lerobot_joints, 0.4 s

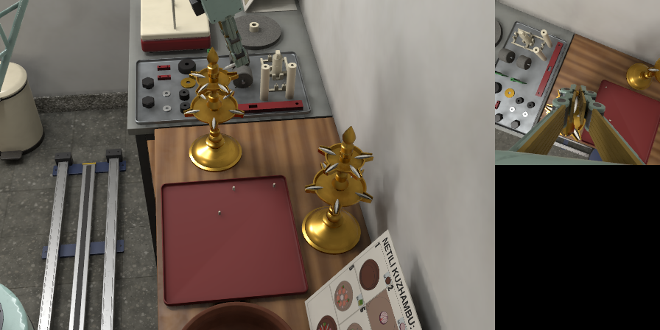R joints 39 35 96 -17 38 50, 668 -592 335, 6 -28 -96, -97 -24 1, 6. Torso joints 220. Camera -563 -461 1283, 67 -9 -74, -11 -99 2
{"j1.pos": 38.9, "j2.pos": 35.1, "j3.pos": 95.9, "j4.pos": -17.2, "j5.pos": 37.5, "j6.pos": 49.7, "grip.pos": 3, "t1.pos": 220.0}

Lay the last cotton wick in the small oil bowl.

{"j1.pos": 37.5, "j2.pos": 35.5, "j3.pos": 99.0, "j4.pos": -24.0, "j5.pos": 31.6, "j6.pos": 57.1, "grip.pos": 4, "t1.pos": 220.1}
